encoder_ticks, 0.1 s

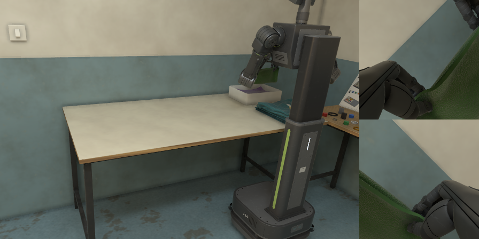R joints -2 40 -4 126 17 -62 29, 499 -286 251, 34 -1 -94, 94 -1 34, 6, tips 12 24 104, 19 43 106, 5 43 107, -11 41 103, -23 40 92. L joints 26 -2 -54 103 -15 -74 40, 499 -115 249, 34 -11 -93, -89 29 -36, 5, tips 15 -24 105, 19 -42 106, 4 -42 108, -11 -39 102, -23 -40 92. Torso joints 851. Base. Camera -1194 1375 658, 83 -43 -36, -45 -89 6
2024,2499,1999,3483,2240,1347,2378,6,12,24,104,19,43,106,5,43,107,-11,41,103,-23,40,92,2345,2030,1439,3224,1874,1209,2501,5,15,-24,105,19,-42,106,4,-42,108,-11,-39,102,-23,-40,92,851,0,0,2048

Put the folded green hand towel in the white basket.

2016,2494,1997,3476,2231,1361,2377,0,15,51,94,16,26,98,4,32,101,-10,38,102,-23,40,92,2339,2034,1436,3219,1870,1222,2506,0,15,-51,95,16,-26,98,4,-31,102,-11,-39,102,-23,-40,92,825,0,0,2048
